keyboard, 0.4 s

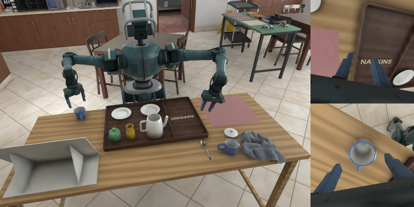R -542 742 1142, 0 100 -1, 66 1 75, 94. L 276 733 1013, -25 96 8, -97 -24 -9, 40. Base. Camera 863, -2 56 83, 100 4 0

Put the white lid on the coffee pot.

L> d56 f8 s32 q5 l6
